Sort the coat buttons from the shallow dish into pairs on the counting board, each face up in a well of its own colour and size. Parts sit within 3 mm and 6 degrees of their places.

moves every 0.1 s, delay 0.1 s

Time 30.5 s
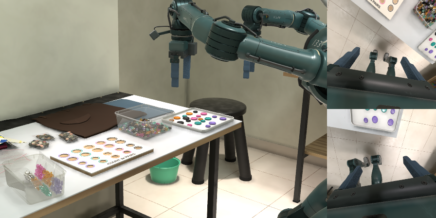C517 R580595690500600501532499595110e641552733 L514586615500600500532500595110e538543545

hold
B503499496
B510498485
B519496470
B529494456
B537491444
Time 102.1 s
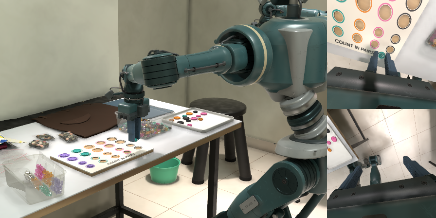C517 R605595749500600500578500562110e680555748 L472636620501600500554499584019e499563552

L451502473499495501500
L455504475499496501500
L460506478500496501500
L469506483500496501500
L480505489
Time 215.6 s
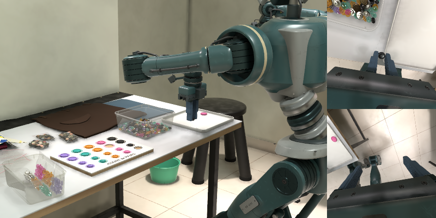C517 R605595749500600500578500562110e680555748 L525637673500600501566500575019e479576614

L470501451
L467500453
L466500454
L465500456
L464500457
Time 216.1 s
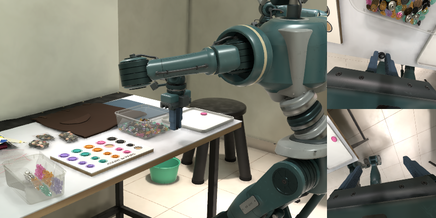C517 R605595749500600500578500562110e680555748 L508637648500600500566500575019e483571578

L461500459
L458501463
L457504471
L459507480
L466506489
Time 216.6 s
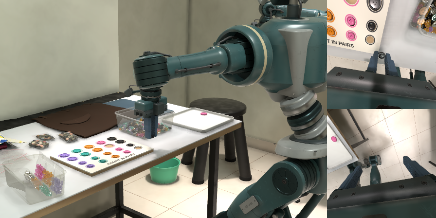C517 R605595749500600500578500562110e680555748 L485639630501600500566500575019e493565559

L477504494
L488502498
hold
hold
hold
hold
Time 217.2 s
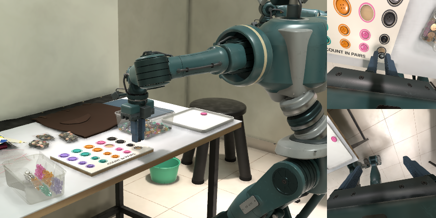C517 R605595749500600500578500562110e680555748 L480639629500600499566500575019e494565558

hold
L501501500
hold
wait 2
L500507500
L499515500
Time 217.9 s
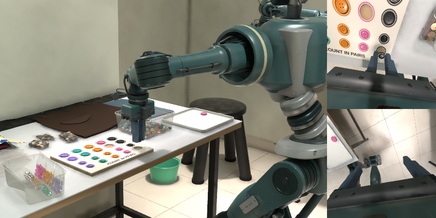C517 R605595749500600500578500562110e680555748 L481641629500600499567500575019e493565559

L499516500
L499511500501499500510
L500506500501499500508
L500502500500500500500
hold
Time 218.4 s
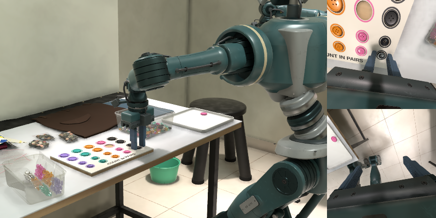C517 R605595749500600500578500562110e680555748 L480646629500600500566500575027e493566560

hold
hold
L501496501
L503493503
L506494506
L509499509
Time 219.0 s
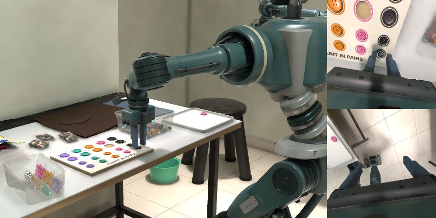C517 R605595749500600500578500562110e680555748 L482644631500600500566500575027e493566560

L507503508
L503505504
L501504501
hold
hold
